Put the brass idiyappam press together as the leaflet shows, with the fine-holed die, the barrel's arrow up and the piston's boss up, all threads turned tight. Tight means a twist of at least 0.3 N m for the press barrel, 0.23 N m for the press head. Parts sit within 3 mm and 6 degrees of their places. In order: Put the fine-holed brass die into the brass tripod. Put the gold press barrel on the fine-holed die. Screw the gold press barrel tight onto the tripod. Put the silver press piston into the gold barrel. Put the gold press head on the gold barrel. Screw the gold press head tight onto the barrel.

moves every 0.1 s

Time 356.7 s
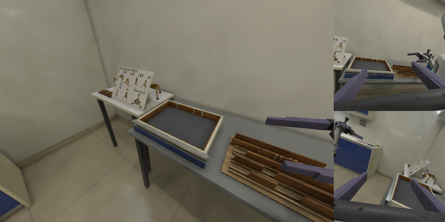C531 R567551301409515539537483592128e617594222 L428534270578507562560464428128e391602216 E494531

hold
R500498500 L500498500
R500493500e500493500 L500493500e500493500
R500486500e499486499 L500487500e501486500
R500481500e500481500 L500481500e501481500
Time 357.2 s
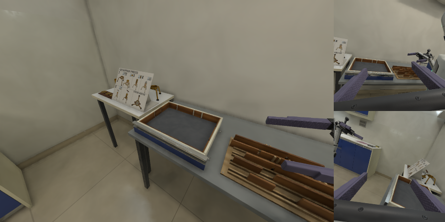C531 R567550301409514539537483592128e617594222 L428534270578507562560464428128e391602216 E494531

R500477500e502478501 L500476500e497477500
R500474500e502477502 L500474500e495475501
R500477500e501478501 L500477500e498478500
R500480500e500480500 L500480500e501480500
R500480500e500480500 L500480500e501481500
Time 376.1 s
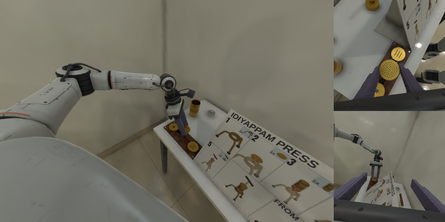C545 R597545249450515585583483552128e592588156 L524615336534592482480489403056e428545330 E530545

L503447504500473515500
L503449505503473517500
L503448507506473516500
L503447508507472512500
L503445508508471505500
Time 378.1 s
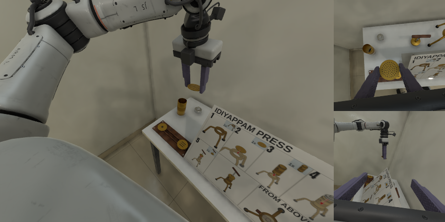C545 R598545249450515585584483552128e593588158 L527560343520596521573500432056e437510326 E530545

L501500500 B507499435
B508499429
R500500499 L501499499 B508499425
B509500423
B509500423
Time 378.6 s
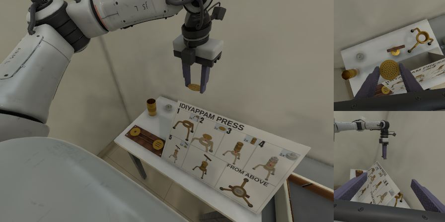C545 R598545249450514585584483552128e592588156 L527560343520596521573500432056e440510328 E530545

B508499424
B508499427
R500500499 B508499432
B507500438
B506500446
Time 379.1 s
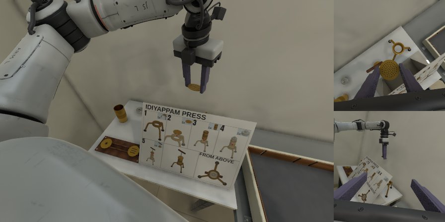C545 R598545249450515585584483552128e592588156 L527560343519596521573500432056e440510328 E530545

B505500455
B504500465
R500500501 L499500500 B502500476
R499500501 B501500488
R499500501 L498500500
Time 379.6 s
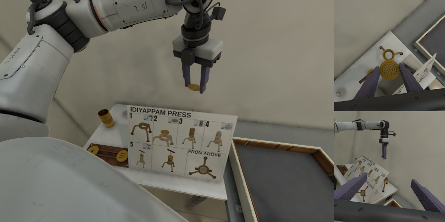C545 R598545249450515585584483552128e592588156 L527560343520596521573500432056e440510328 E530545

hold
hold
hold
L500501500
L502508503499500501500
L505518506497500503500
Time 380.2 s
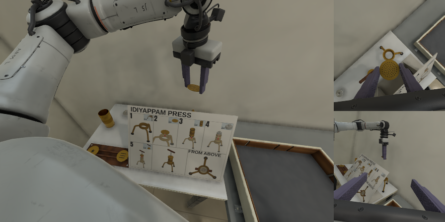C545 R598545249450515585583483552128e592588156 L527561344519596520573500432056e440511328 E530545

L510532510495500504500
L513543514494500506500
L514549516494500506500
L514549516494500506500
L513549516494500506500
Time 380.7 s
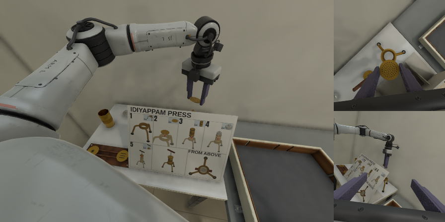C545 R598545249450515585584483552128e592588156 L533584351508599508573500432056e454521330 E530545

L512547514495500505500
L508545510497500503500
L505540506499500502500
L502531503
L501522501
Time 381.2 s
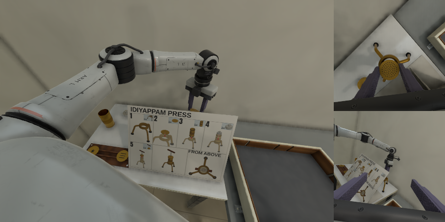C545 R598545249450515585584483552128e592588156 L537605355502600502573500432056e465533330 E530545

L500514500
L500510499
L500507500
L500504500
hold
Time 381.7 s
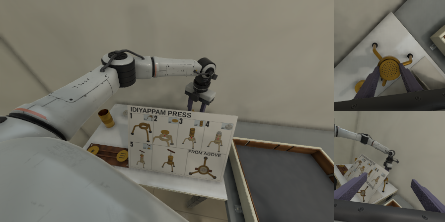C545 R598545249450515585584483552128e592588156 L537612355502600503573500432056e465535330 E530545

hold
L500500500
hold
L500500500500500500513
hold
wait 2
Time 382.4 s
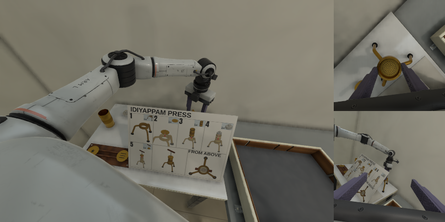C545 R598545249450515585584483552128e592588156 L537612355502600503573500432069e465535330 E530545

hold
hold
L500489500498500501500
L500476500497500502500
L498462500499500502500
L492455501501498501514
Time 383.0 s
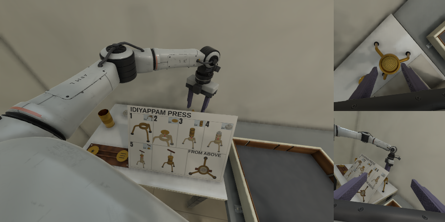C545 R597545249450515585584483552128e592588156 L537600355500600501573501432069e466531329 E530545

L476461503503494500500
L460474505506491499500e453480506
L448486506508488499500
L441492507508486498500
L439494507508485498500
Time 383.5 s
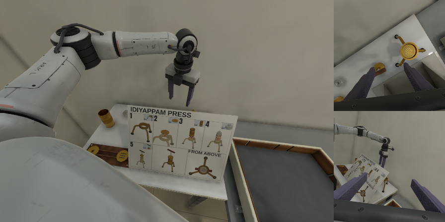C545 R598545249449514585583483552128e592588156 L515589358502599513584506446083e441522331 E530545

L438495507509485498500
L438496506509486497500
L439496506508486497500
L439498506507486497500
L440500505506486497500
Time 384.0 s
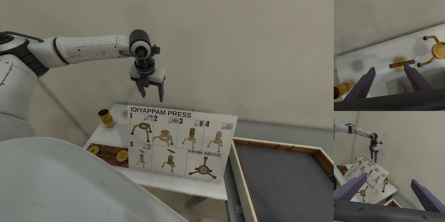C545 R598545249449514585583483552128e592588156 L478587362502595531597506475083e408525322 E530545

L441503503505486497500
L441505502503486497500
L442508501502486497500
L442511500501486497500
L443514499500486498500
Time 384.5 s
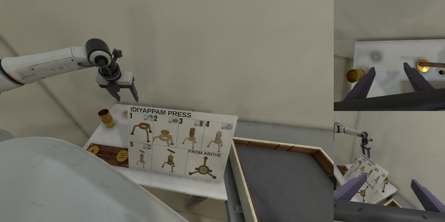C545 R598545249449514585583483552128e592588156 L446591362500593536600500501083e384534303 E530545

L443516497499486499500
L444518496498486499500
L445520495497486499500e484513467
L449521495497486500500e488513472
L455520495497487500500
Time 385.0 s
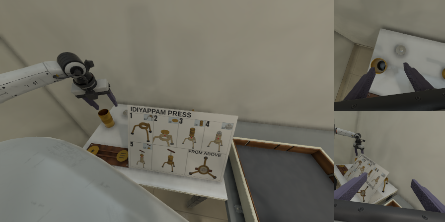C545 R598545249450515585583483552128e592588156 L417601360493595531596498527083e373541284 E530545

L468515496497491500500
L480510497498495501500
L491504499
hold
hold
L500500500
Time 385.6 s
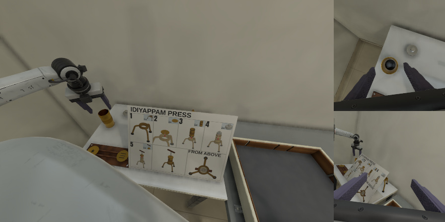C545 R598545249450515585584483552128e592588156 L410605359491596528594499533083e371542280 E530545

L500501500499499500500
L499503501496499499500
L499505502492500497500
L500509504487501495500
L499514505485500495500
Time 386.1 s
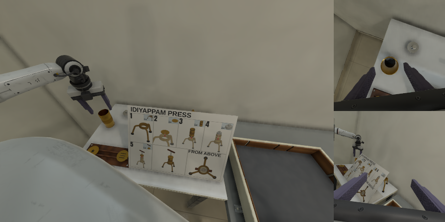C545 R598545249450515585584483552128e592588156 L409608360496599513594500534083e373540285 E530545

L499521504487500496500
L500525503491500497500
L500527501495500498500
L500526500498500499500
L500519500499500500500
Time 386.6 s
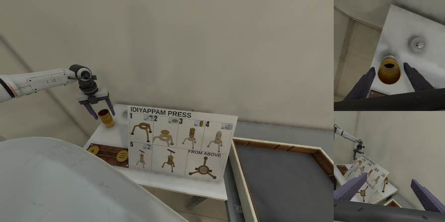C545 R598545249450515585584483552128e592588156 L409621361500600500594500534083e378538294 E530545

L500511500499500500500
L500505500
hold
hold
hold
L500500501500500500460
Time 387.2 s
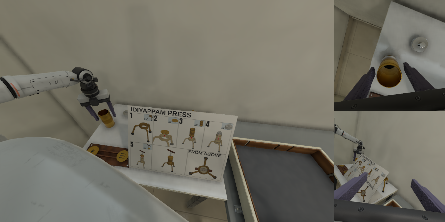C545 R598545249450515585584483552128e592588156 L409623361500600500594500534083e378538295 E530545

L500500500500500500460
L500500500500500500460
L500500500500500500460
L500500500500500500460
L500500500500500500490
L500497500500500500490
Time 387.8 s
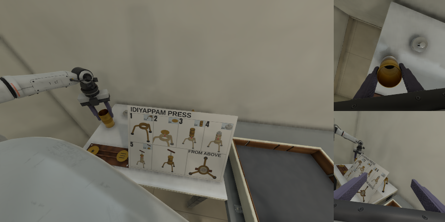C545 R598545249450515585584483552128e592588156 L409623361500600500594500534058e378538295 E530545

L500492500500500500490
L500478501502498499500
L500459500505494498500
L502446499507490498500
L506443500508489497500e494507485
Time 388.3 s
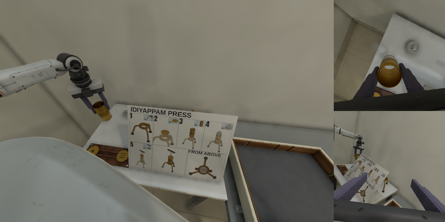C545 R598545249450515585583483552128e592588156 L409605361502600508590495544058e375538289 E530545

L515450501508488496500
L527460502508487496500
L539470503507488496500
L551478504508488495500
L558485504508488495500
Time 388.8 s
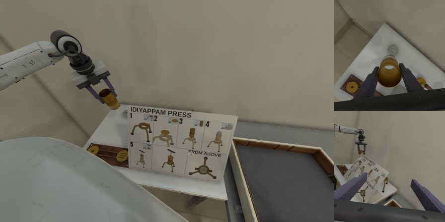C545 R598545249450515585584483552128e592588156 L429588362506597524576480561058e376538290 E530545

L560488504507488494500
L561490504506489493500
L562491503506489494500
L562491501504488494500e529482534
L562492500502488494500
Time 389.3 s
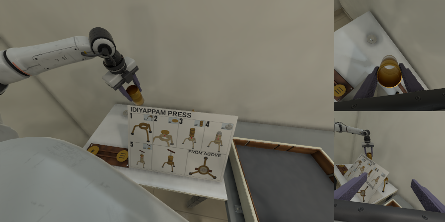C545 R598545249450515585584483552128e592588156 L463583364509593535558467574058e387531307 E530545

L561494498499488495500
L561497497497489496500
L561498496495489496500e553483531
L561498494493488497500e557485527
L561499492491488498500e562488523
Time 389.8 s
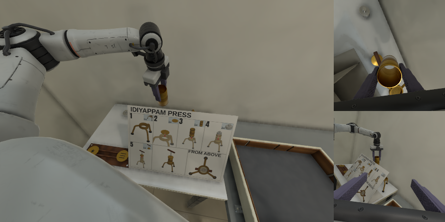C545 R598545249450515585584483552128e592588156 L496583362507596527538472588058e415521325 E530545

L561502491490488499500e565493518
L561502491489488500500e568496512
L561503490488488501500e570498505
L558504491489489501500
L552507492490489501500
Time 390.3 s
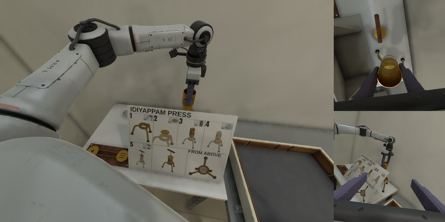C545 R597545249450515585584483552128e592588156 L529585357501600505517495598058e453520330 E530545

L538511494493491500500
L520516497497493500500
L507515500499495500500
L501510501500497500500
L500505500
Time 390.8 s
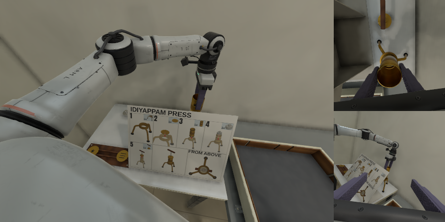C545 R598545249450515585584483552128e592588156 L537593355500600500507500600058e467525328 E530545

hold
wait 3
L500499500
L500501499
L500503499
L499504499
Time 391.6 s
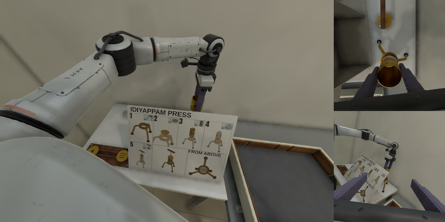C545 R598545249450515585584483552128e592588156 L537594355500600500507500600058e467525328 E530545

L499504499
L500504500
L500504500
L500505499
L500505499
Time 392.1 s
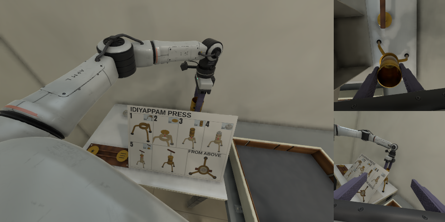C545 R598545249450515585584483552128e592588156 L537597355500600500507500600058e467527329 E530545

L500503500
hold
hold
L500500500500522500500
L500500500500545500500
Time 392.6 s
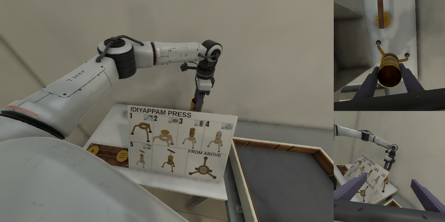C545 R598545249450515585583483552128e592588156 L537598355500600500520500598058e467527329 E530545

L500500500500553500500
L500500500500553500500
L500500500500554500500
L500500499500554500500
L500500499500554500500
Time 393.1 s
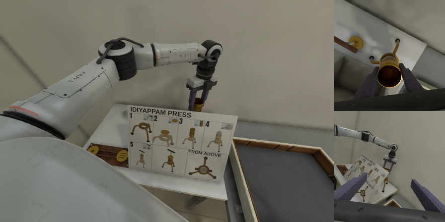C545 R598545249450515585584483552128e592588156 L537598355500600500590500545058e467529329 E530545

L500500499500554500500
L500500499500554500500
L499500499500554500500
L499500499500554500500
L499500499500553500500
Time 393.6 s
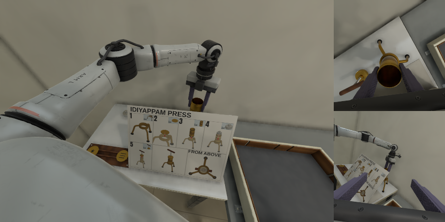C545 R597545249450515585584483552128e592588156 L537598355500600500579500439058e466530329 E530545

L499500500500553500500
L499500500500554500500
L499500500500554500500
L499500500500554500500
L498500500500554500500
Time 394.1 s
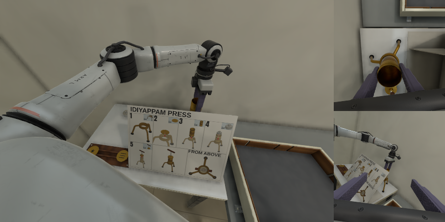C545 R598545249450515585584483552128e592588156 L537598355500600500490500401058e467531329 E530545

L498500500500553500500
L499500500500553500500
L499500500500554500500
L499500501500554500500
L499500501500554500500
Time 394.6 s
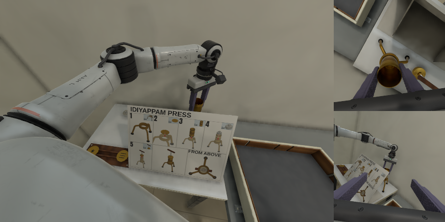C545 R598545249450515585584483552128e592588156 L537598355500600500410500456058e467532329 E530545

L499500501500553500500
L499500501500553500500
L499500501500554500500
L499500501500554500500
L500500501500554500500
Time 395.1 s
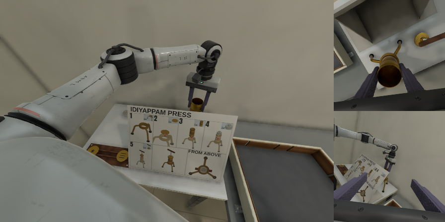C545 R598545249450515585584483552128e592588156 L537598355500600500415500553058e466532329 E530545

L500501501500550500512e498497499
L500501501500530500500
hold
hold
L500501500500497500500
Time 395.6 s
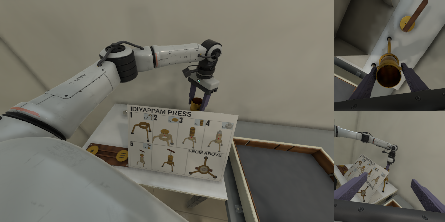C545 R598544249450515585583483552128e592588156 L537597355500600500449500586070e467531329 E530545

L501500499500478500500
L500500499500457500500
L500500500500447500500
L500500500500445500500
L500500500500445499500
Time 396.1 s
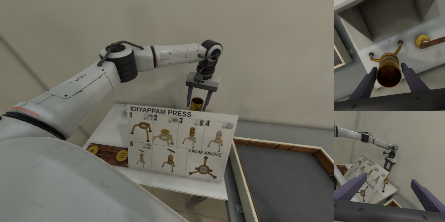C545 R598544249450515585583483552128e592588156 L537598355500600500404500529070e467531329 E530545

L500500500500445499500
L500500500500445500500
L500500500500445500500
L500500500500445500500
L500500500500445500500
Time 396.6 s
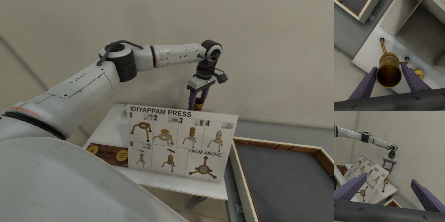C545 R598544249450515585584483552128e592588156 L537598355500600500427500432070e466530329 E530545

L500500500500445500500
L500500500500445500500
L500499500500445499500
L500499500500445499500
L500500500500445500500
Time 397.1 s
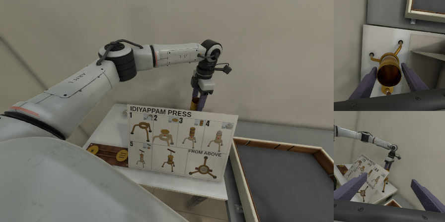C545 R598544249450515585584483552128e592588156 L537597355500600500512500401070e466530329 E530545

L500500500500445500500
L500500500500445500500
L500500500500445500500
L500500500500445500500
L500500500500445500500
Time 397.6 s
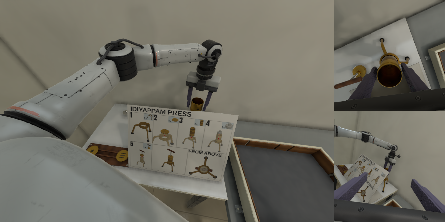C545 R598544249450515585584483552128e592588156 L537598355500600500595500469070e467529329 E530545

L500500500500445500500e500496500
L500500500500445500500
L500501500500446500500
L500501500500446500500
L500499500500445500500
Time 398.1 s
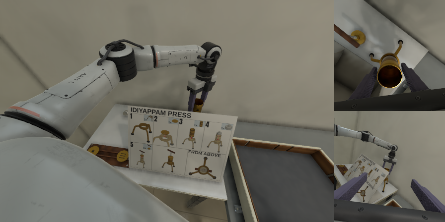C545 R598546249450514585584483552128e591589156 L537599355500600500581500558070e467530329 E530545

L500499500500445500500
L500500500500445500500
L500500500500449500500
L500500500500468500500
hold
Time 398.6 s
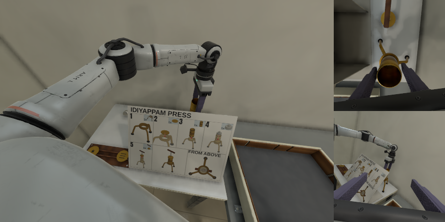C545 R598545249450515585584483552128e591589156 L537599355500600500498500600070e467529329 E530545

L500500500500498500500
L500500500500500500460
L500500500500501500460
L500500500500500500460
L500501500500500500460
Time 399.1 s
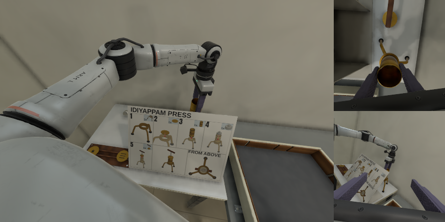C545 R598545249450515585584483552128e592589156 L537599355500600500493500600058e467529329 E530545

L500500500500500500490
L500500500500500500490
L500500500500500500490
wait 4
L500501500500523500500
L500501500500546500500
L500501500500555500500
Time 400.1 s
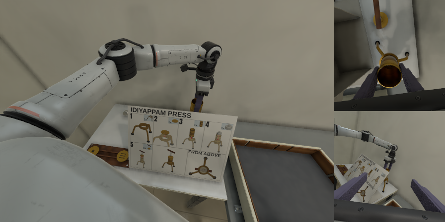C545 R598545249450515585584483552128e592589156 L537599355500600500517500599058e467529329 E530545

L500501500500555500500
L500501500500555500500
L500501500500555500500
L500501500500555500500
L500500500500555500500
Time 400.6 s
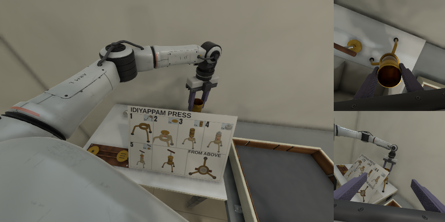C545 R598546249450515585584483552128e591589156 L537599355500600500594500535058e467531329 E530545

L500500499500555500500
L499500499500555500500
L499500500500555500500
L499500500500555500500
L499500500500555500500
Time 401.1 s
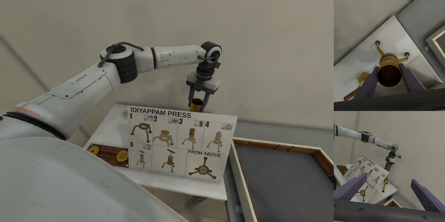C545 R598546249450515585584483552128e591589156 L537599355500600500571500429058e467531329 E530545

L499500500500555500500
L499500500500555500500
L499500500500555500500
L499500500500555500500
L499500500500555500500
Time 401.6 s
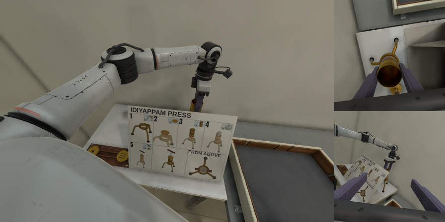C545 R597546249450515585584483552128e591589156 L537599355500600500485500401058e467532329 E530545

L499500500500555500500
L499500500500555500500
L499500501500555500500
L499500501500555500500
L499500501500555500500
